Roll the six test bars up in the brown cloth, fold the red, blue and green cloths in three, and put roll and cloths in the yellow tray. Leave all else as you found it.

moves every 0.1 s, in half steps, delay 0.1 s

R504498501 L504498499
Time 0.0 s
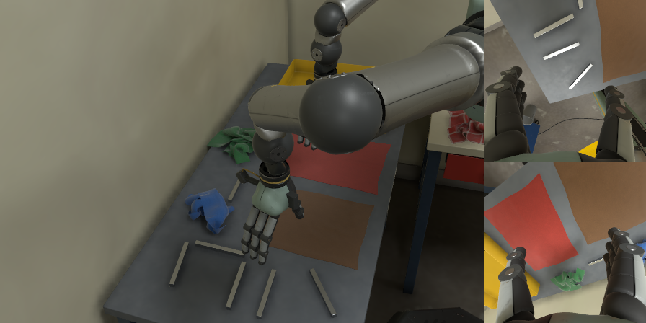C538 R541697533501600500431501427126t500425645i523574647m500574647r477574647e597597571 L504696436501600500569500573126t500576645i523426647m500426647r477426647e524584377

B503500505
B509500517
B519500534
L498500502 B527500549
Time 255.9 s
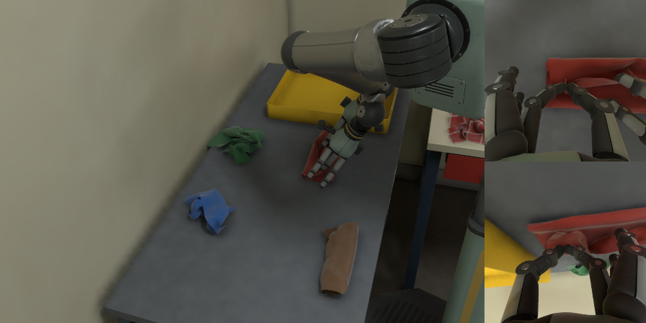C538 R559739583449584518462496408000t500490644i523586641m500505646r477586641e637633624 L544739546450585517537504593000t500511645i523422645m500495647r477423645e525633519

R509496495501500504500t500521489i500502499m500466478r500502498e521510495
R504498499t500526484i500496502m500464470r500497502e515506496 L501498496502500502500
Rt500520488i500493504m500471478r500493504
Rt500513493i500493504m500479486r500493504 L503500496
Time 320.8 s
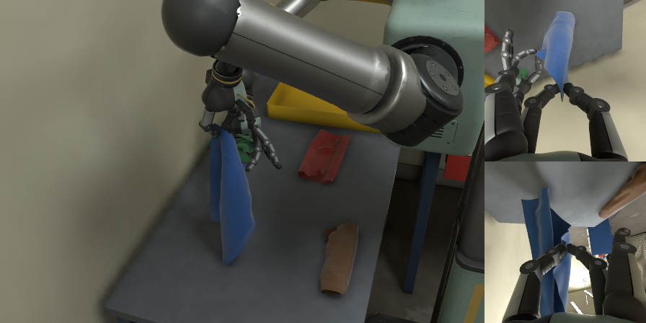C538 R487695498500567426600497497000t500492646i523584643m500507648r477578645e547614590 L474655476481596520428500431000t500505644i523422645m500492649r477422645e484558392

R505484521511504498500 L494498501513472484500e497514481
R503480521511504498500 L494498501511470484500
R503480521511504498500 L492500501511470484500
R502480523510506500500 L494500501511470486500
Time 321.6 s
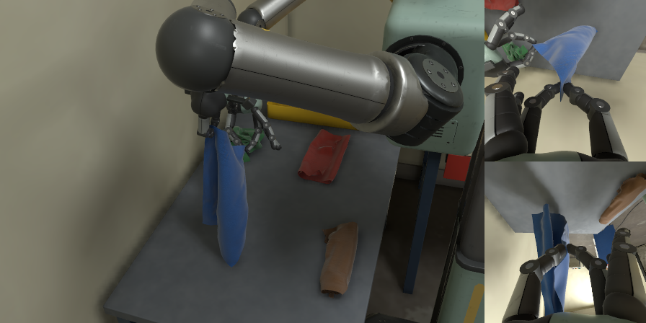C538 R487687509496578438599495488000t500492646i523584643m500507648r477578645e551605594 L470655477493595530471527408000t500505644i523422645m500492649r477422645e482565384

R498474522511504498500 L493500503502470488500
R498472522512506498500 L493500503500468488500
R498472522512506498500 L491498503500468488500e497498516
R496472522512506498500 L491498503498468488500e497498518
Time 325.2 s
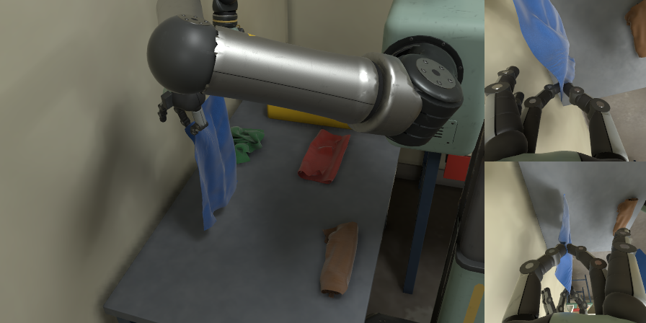C538 R477656527492597478594500465000t500492646i523584643m500507648r477578645e545577584 L460656481501598522570515430000t500505644i523422645m500492649r477422645e477570394

hold
hold
R493502505 L492502501498496500500e500496514
R480508509502500502500 L481508505498494500500e496500522
R467516515504500503500 L468514511496492499500e492506533
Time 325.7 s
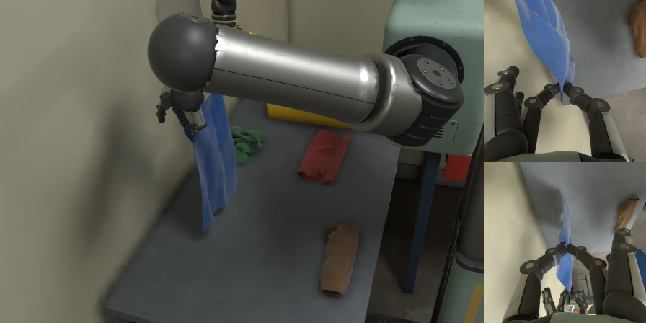C538 R475657528491597478594500465000t500492646i523584643m500507648r477578645e544577584 L458657482501598521571515432000t500505644i523422645m500492649r477422645e477569396

R460520518506500503500 L459522513496490499500e489512539
R473532516507500505500 L468532509498490502500e489518529
R493540507505500507500 L488540502499494506500e490522510
R517540495503500507500 L514542492501496508500e493522493
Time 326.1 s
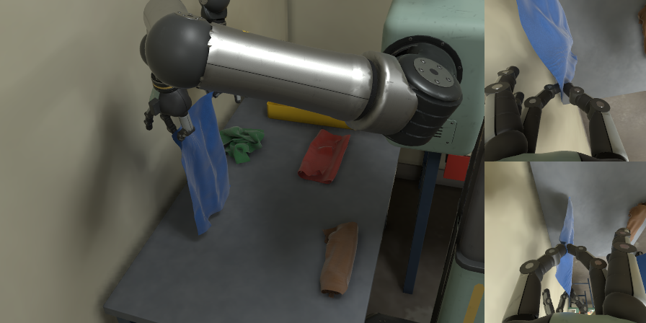C538 R469664532489598482594504465000t500492646i523584643m500507648r477578645e541579582 L451664484498598519575514436000t500505644i523422645m500492649r477422645e475573401

R537538488503500507500 L535538486503498509500e495522481
R545536485503500507500e513516516 L543536483505500507500e496520477
R545534483e512514514 L545532483503500507500
R543534485500500502500 L543534483503500507500
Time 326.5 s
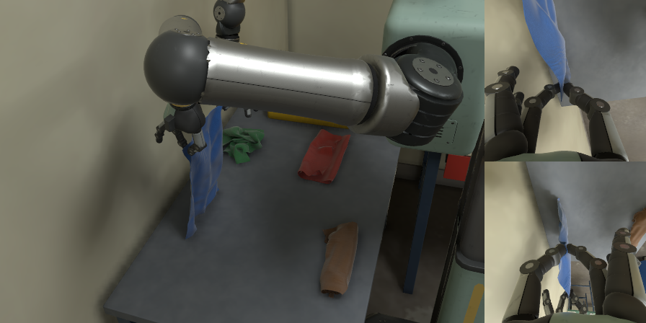C538 R477672529485597484594509466000t500492646i523584643m500507648r477578645e544583586 L458672481493597521575519437000t500505644i523422645m500492649r477422645e475576396

R543534485500500502500 L543536483
R543534485 L543534483502500502500
R545534483 L545534483
R545534483 L545534483
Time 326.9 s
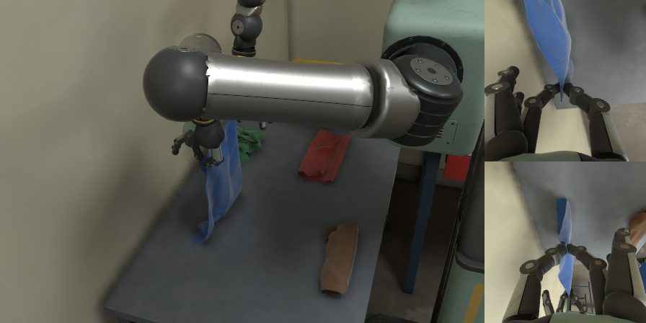C538 R486680526484597483593510466000t500492646i523584643m500507648r477578645e546587589 L467680477491597522574522437000t500505644i523422645m500492649r477422645e474581393

R545534483 L543534483
R543536483 L541534485e496516501
R543534485 L541534485e496518501
R543534485 L543536485e495520503
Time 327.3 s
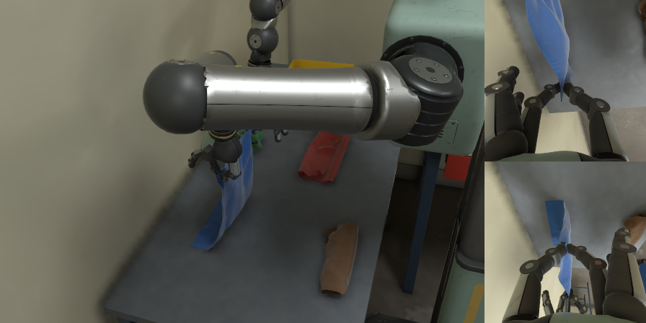C538 R496689522484597483593510466000t500492646i523584643m500507648r477578645e547592590 L478689474491597522574522437000t500505644i523422645m500492649r477422645e473585392

R543534485 L545536483
R543534483 L543534485
R543534483 L543534483
R543536483e494520497 L543534483
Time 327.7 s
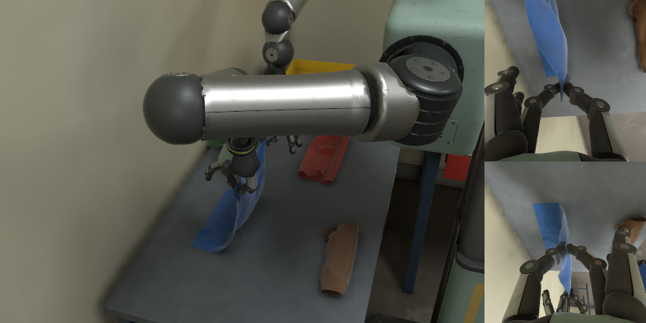C538 R504695519484597483594510466000t500492646i523584643m500507648r477578645e548597591 L485696471491597522574522437000t500505644i523422645m500492649r477422645e472590392

R543534485 L543534485
R543534485 L543536485
R543534485500502500500 L543536483
R543534483 L543534485
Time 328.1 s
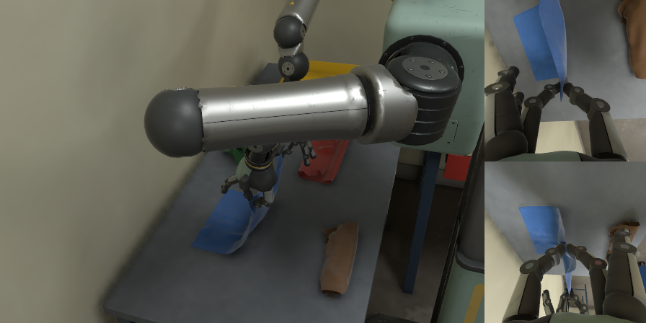C538 R512703516483597483593510466000t500492646i523584643m500507648r477578645e547602591 L494703467491597522574522437000t500505644i523422645m500492649r477422645e471596394

R545536483 L543534485e498550498
R543536485 L543534483e503554496
R543534485 L543534483
R543534485 L541534485e506550501
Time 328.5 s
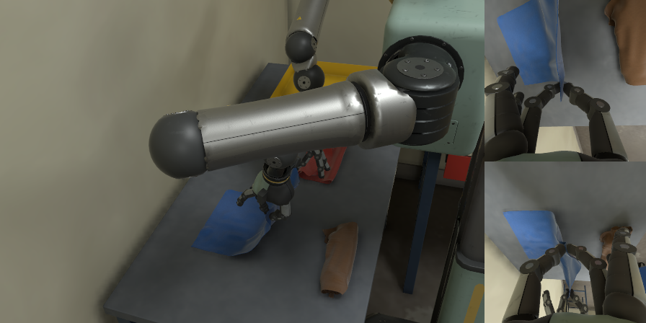C538 R522711512483597484593510465000t500492646i523584643m500507648r477578645e547609591 L504711464491597522574522437000t500505644i523422645m500492649r477422645e471606394

R543534485 L543534485e507558493
R545534483500500498500 L543534483498500498500e507552493
R545532483 L543532483499500496500e508540499
R543532483498500498500 L543532483499500494500
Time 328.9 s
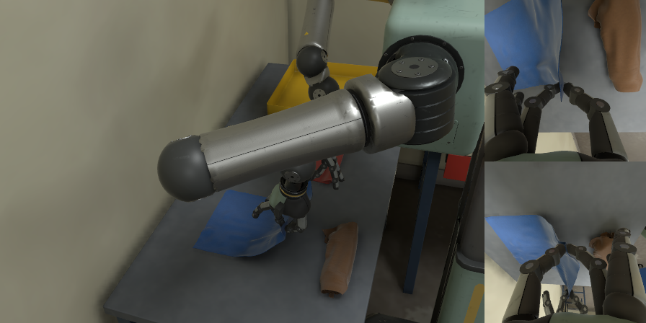C538 R531718509484597484593509465000t500492646i523584643m500507648r477578645e547617589 L512719460492597521575520436000t500505644i523422645m500492649r477422645e473617393

R543530483499500496500 L543530485499500494500e513542494
R537524488 L535524488497500495500e512542490
R526518490 L526518490499500496500e514534488
R515508494 L513510494e510516491
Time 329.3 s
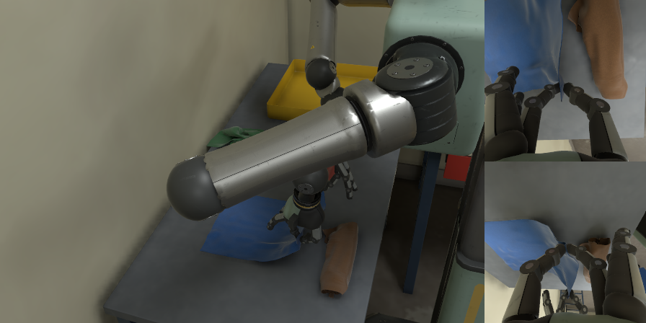C538 R539724506486598483594507465000t500492646i523584643m500507648r477578645e548623588 L520725458496598520575516436000t500505644i523422645m500492649r477422645e475626391

L507502497e504504499
hold
hold
hold
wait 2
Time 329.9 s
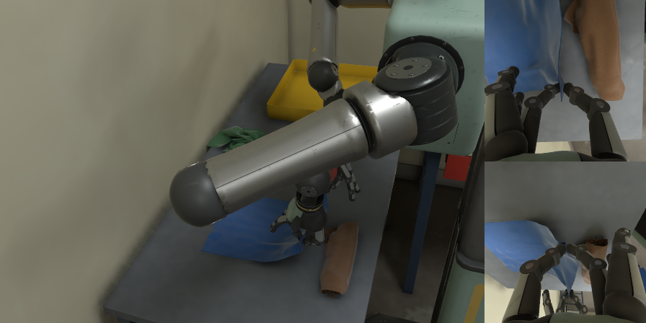C538 R539724506486598483594507465000t500492646i523584643m500507648r477578645e548623588 L521725458496598520575516436000t500505644i523422645m500492649r477422645e475626391

R493502503499500496500 L494500501498500498500
R485504508497500493500 L484502501499500496500
R474504512495500491500e498480502 L473506504499500496500
R467506513494500487500e494480499 L465508504497500493500
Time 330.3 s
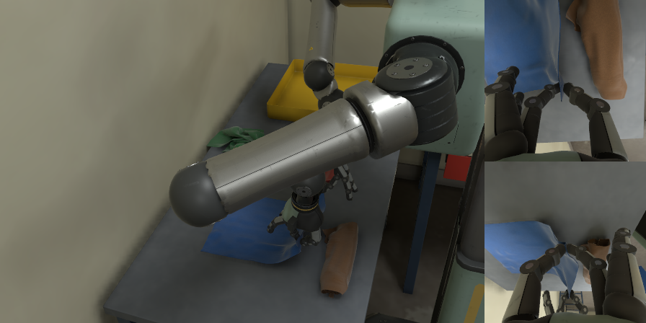C538 R536725507490598481594502465000t500492646i523584643m500507648r477578645e548621589 L517726458499598519576513436000t500505644i523422645m500492649r477422645e475625389

R463508512494500485500 L463506504497498491500
R461508514494500485500 L463506506497498491500
R463508514494500487500 L464510508497500493500
R463508514494500487500 L466510510497500493500
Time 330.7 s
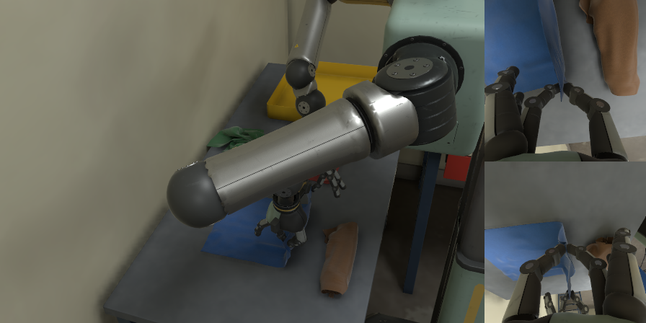C538 R527727511503597476593489465000t500492646i523584643m500507648r477578645e546619588 L508728460505598517577507436000t500505644i523422645m500492649r477422645e475623388

R465510514494500485500 L468510511497500493500
R465510512494500485500 L466510510497500493500
R465512512494500485500 L466512510499500494500
R465516512494498485500 L468514511499500494500
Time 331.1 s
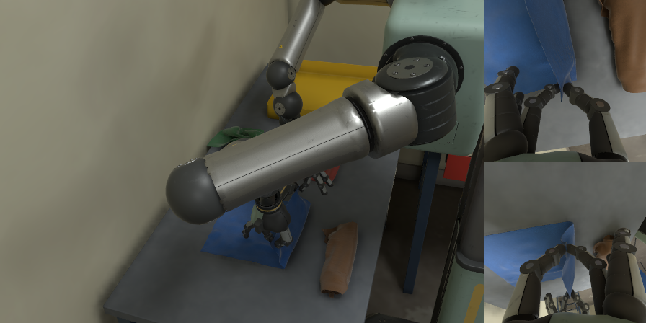C538 R520730513513595473591478466000t500492646i523584643m500507648r477578645e543619586 L501730462510598515577502436000t500505644i523422645m500492649r477422645e475622389

R467518513494498485500 L470516511497500493500
R467520513494500485500 L470518511497500493500e494498523
R469522513494500485500 L472520509497500493500
R470522511494500485500 L472520509497500493500
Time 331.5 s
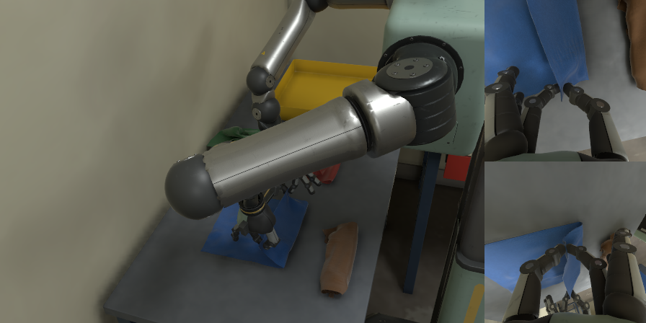C538 R512735516526591468588464468000t500492646i523584643m500507648r477578645e538622580 L494735464516598513576496436000t500505644i523422645m500492649r477422645e474623393

R470522511496500487500 L472522509
R472522509498500489500 L476524510499500496500
R480520509497500491500 L483520507
R487514506 L487514506
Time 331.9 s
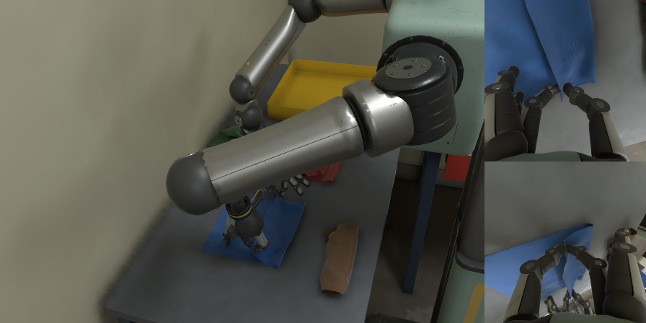C538 R507739518532588466585457469000t500492646i523584643m500507648r477578645e532625573 L489740466519598512576493436000t500505644i523422645m500492649r477422645e474625397

R493506503 L493506503500500500500
R500502500500500500500
hold
hold
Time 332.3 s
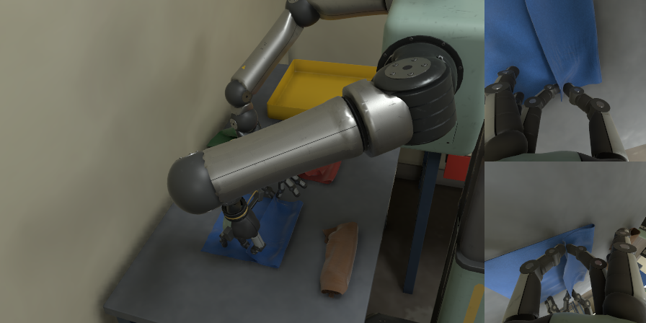C538 R506740518533588465584456469000t500492646i523584643m500507648r477578645e531626571 L488741467519598512576493436000t500505644i523422645m500492649r477422645e474626398

R500498502 L498498500m500524487
R497496504t500508495i500508495m500486492r500506497 L496498499t500496497i500493497m500515491r500494497
R495496503t500494498i500514490m500503497r500514492 L496496501t500510500i500484491m500498496r500483491
R495498503t500484499m500515499r500521487 L496496501t500519501i500484491m500486498r500480488
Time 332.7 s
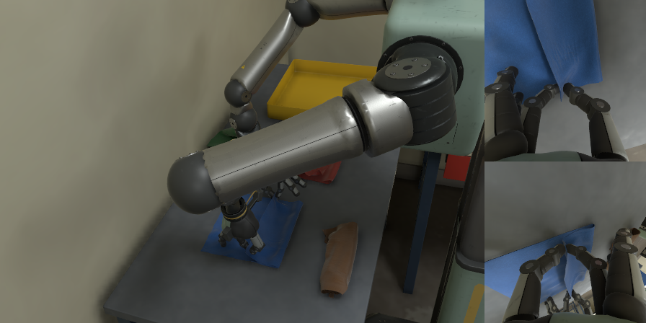C538 R505740519533588465584456469001t500490645i523592638m500508646r477586640e531626571 L487740467519598512576493436000t500508644i523413640m500491647r477412640e474626398

R497498504t500482500i500513489m500517500r500515490 L494496501t500521501i500487491m500484498r500484489
R497496504i500510491m500515501r500510493 L494498499t500516501i500487490r500489491
R495496503t500493500m500507500r500507495 L496498501t500508500m500493500
R495496503i500507494m500502500 L496496501t500502500i500494495m500498500
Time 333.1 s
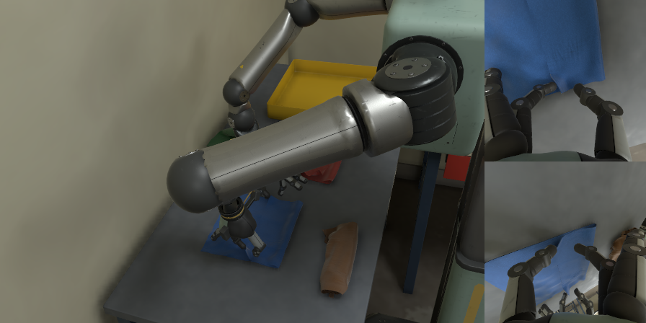C538 R504740520533588465584456469031t500475645i523598633m500524647r477601630e531625571 L486740467519598512576493436032t500526645i523398630m500476646r477399630e474625398

R495496503i500507494 L494496501
R495496503i500504496 L494498499
R495498503 L496498499
R497498504 L496496501
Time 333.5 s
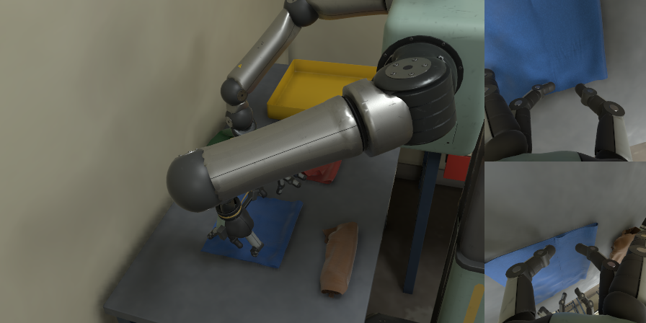C538 R502739520533588465584456469032t500475645i523601631m500524647r477603629e530625570 L484740467519598512576493436032t500525645i523398629m500476646r477398629e474625398

Ri500503497
Ri500504496
R502498500i500504496
Ri500504496
R502496500 L502498498
R502490502501494504500i500504496 L499492496500504502500
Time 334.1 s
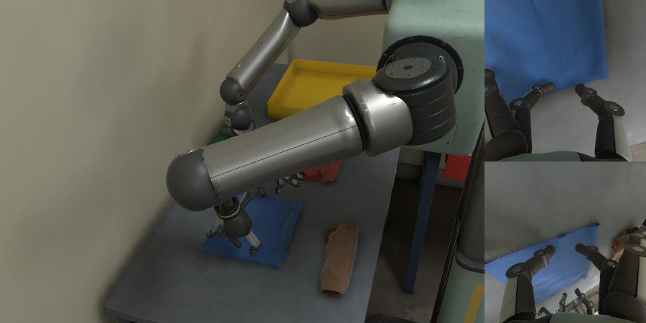C538 R502739521533588465584456469032t500475645i523600632m500524647r477603629e530625570 L484740467519598512576493436032t500525645i523398629m500476646r477398629e474625398

R501480508505488509500 L495482493499510506500
R500468512506482515500 L491472490498516510500
R500462514507478519500 L488466488498520512500
R494468513507472519500e495458507 L486468489498522512500e493468505
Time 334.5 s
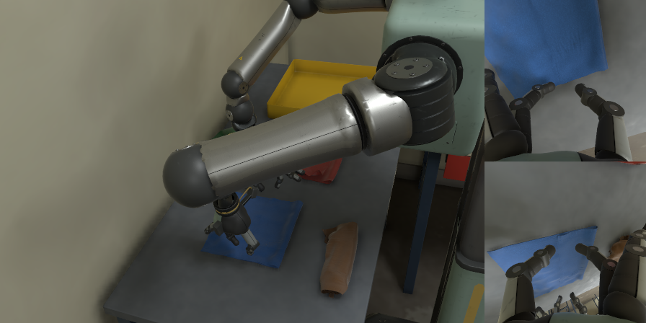C538 R501733523527592473592466479032t500475645i523600632m500524647r477603629e531618574 L481734465514599509569497428032t500525645i523398629m500476646r477398629e473621397

R488480508506470515500 L487474494498522510500e492470511
R482490501502468512500 L485486504499524506500
R478498500500466510500 L482498509499524504500
R478502500501466508500 L481502515499524504500
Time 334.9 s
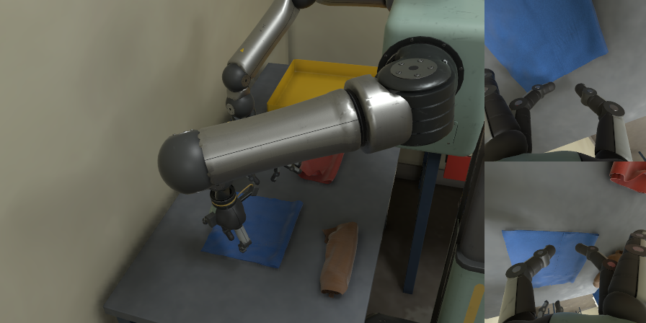C538 R497731525523595481597477504032t500475645i523600632m500524647r477603629e528613571 L477732466510599506554500416032t500525645i523398629m500476646r477398629e471616400

R480504499503466509500 L485502516501526504500
R478502498502466511500 L485502514501526504500
R480502499501466508500e486506475 L485504514499526504500
R480502499501466508500e488512478 L484504513499524504500
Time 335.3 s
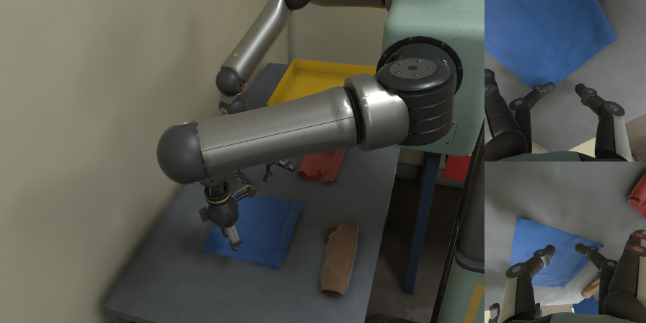C538 R492732525522597488594483529032t500475645i523600632m500524647r477603629e524612566 L473733469508600505536501407032t500525645i523398629m500476646r477398629e471615406

R480502499501466508500 L485502516501524504500
R478502500502466511500 L484502513501524504500
R480502499502468511500e489510482 L485502514501526504500
R480502499503468509500 L484502513501526504500
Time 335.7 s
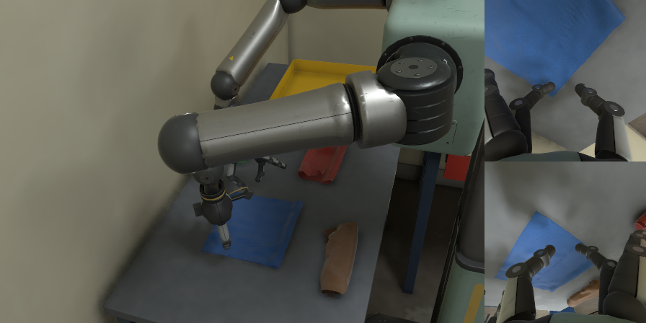C538 R487733525518598493586488549032t500475645i523600632m500524647r477603629e522613562 L470733472506600504520503402032t500525645i523398629m500476646r477398629e471615410

R482502499501466508500 L484502513499524504500
R480502499500466510500 L484502513499524504500
R480502501500466510500e491504484 L484502513500526502500
R480502499503466509500e494512485 L485502516502526502500
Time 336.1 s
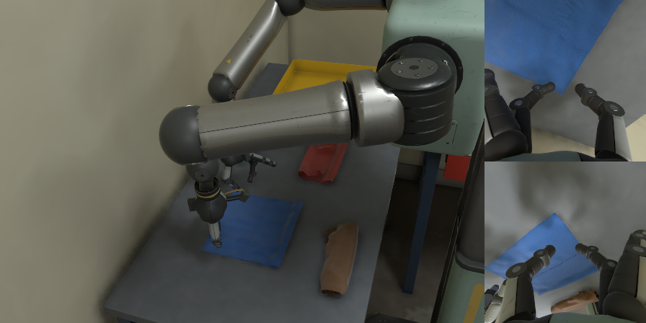C538 R481734525512599498569493572032t500475645i523600632m500524647r477603629e520613559 L465734475505600503499503400032t500525645i523398629m500476646r477398629e471614416

R480502499503466509500 L485502516501524504500
R480502499501466508500 L485504514501524504500
R480502501500466510500e495504491 L484502511499526504500e503494531
R480502501500466510500e499512496 L484502513499526504500
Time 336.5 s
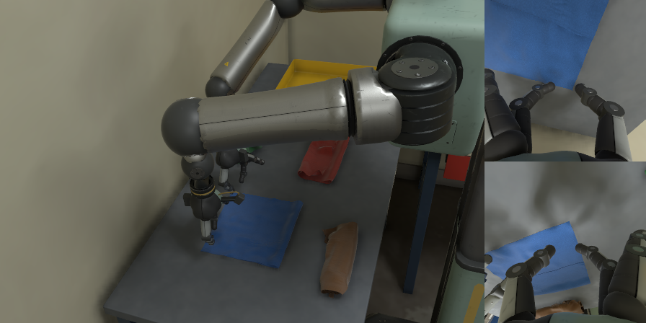C538 R476735525506600501549497587032t500475645i523600632m500524647r477603629e519613557 L461735478503600503480503402032t500525645i523398629m500476646r477398629e471613421

R482502501501468508500e499510494 L485502516501524504500e503508521
R486502500501474506500 L488502512501518504500e505512509
R490500498501482506500 L491500505500514502500e503514507
R494498499501490504500
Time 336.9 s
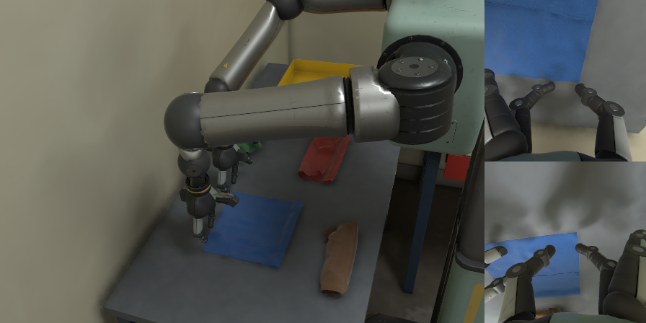C538 R473736525501600502533498594032t500475645i523600632m500524647r477603629e519613556 L458736481502600503467503406032t500525645i523398629m500476646r477398629e472614423

L502500500
hold
hold
R504504499 L502504498
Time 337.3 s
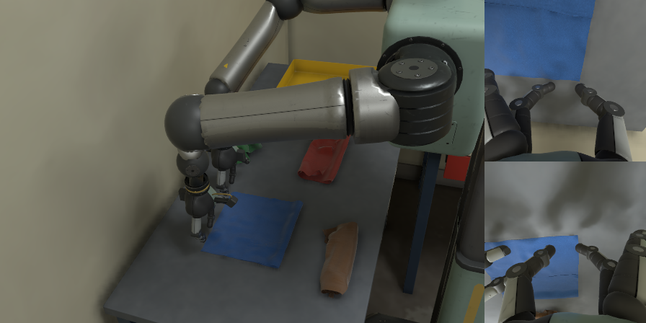C538 R473736525501600502533498594032t500475645i523600632m500524647r477603629e519613556 L458736481502600503467503406032t500525645i523398629m500476646r477398629e472615423

R502512498 L502512498
R503520496500502500500 L502520498
R503524496e502530490 L502524500
R503526496e505536493 L502526500502498500500
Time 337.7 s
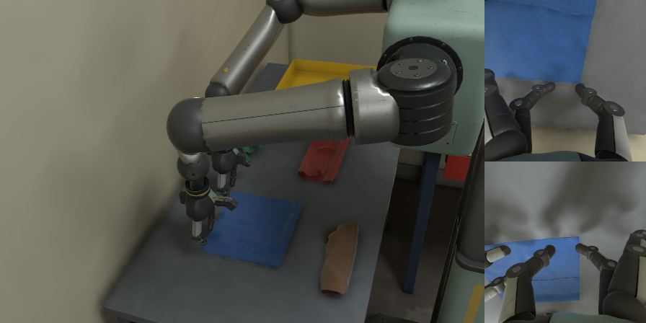C538 R473740524501600502534498594032t500475645i523600632m500524647r477603629e519617554 L458740481502600503467503406032t500525645i523398629m500476646r477398629e472618424

R502526498500502502500e507534495 L502524500
R504522499 L502520498
R504514499 L502514500
R502506498500500500500 L502508498
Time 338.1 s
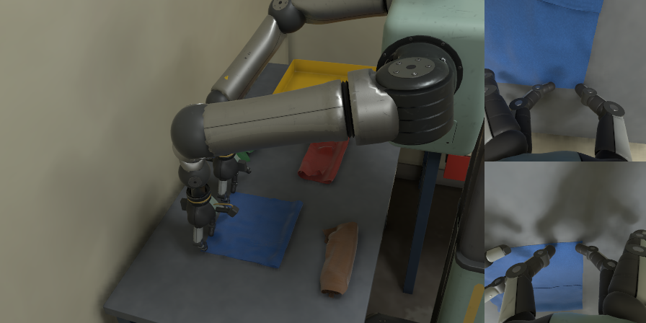C538 R473745524501600502534498594032t500475645i523600632m500524647r477603629e520622554 L458745481502600504468504405031t500525645i523398629m500476646r477398629e473621425

L502502498500498500500
hold
Rm500499500 L502502500500500500500
Rt500502500i500503497m500498500 Lt500499500m500501500
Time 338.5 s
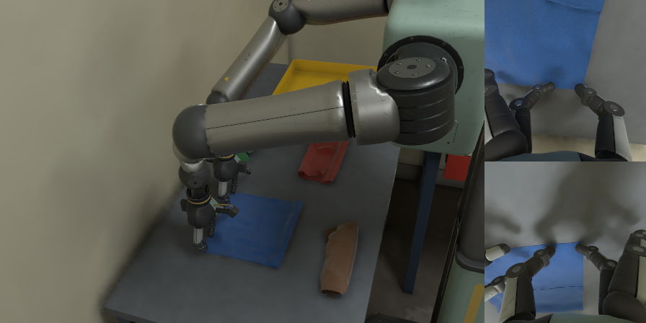C538 R473745524501600502535498594031t500475645i523600632m500524647r477603629e520622553 L458745481501600503469503405031t500525645i523398629m500476646r477398629e473621426

Rt500505500m500495500 L504502501t500496500m500504500
R501500496 L504502503
Rt500505500m500495500 L505502505m500504500
R501500496t500505500m500495500 L505502505t500496500m500504500
